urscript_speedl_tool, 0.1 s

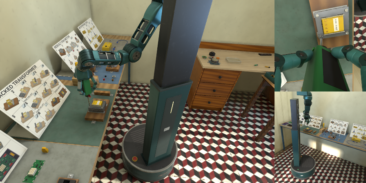R -276 581 748, 0 100 -2, 71 -1 -70, 38, tips 0 -22 151, 26 15 151, -26 15 151. Base. Camera 1573, 3 61 79, 100 -4 0

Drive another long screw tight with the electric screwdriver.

speedl(in_tool([0.000, 0.000, 0.000, 0.00, 0.00, 0.00]), a=5)
rq_move(216)
set_thumb([0.000, 0.000, 0.000])
set_index([0.000, 0.000, 0.000])
set_middle([0.000, 0.000, 0.000])
set_base([0.000, 0.000, 0.00])
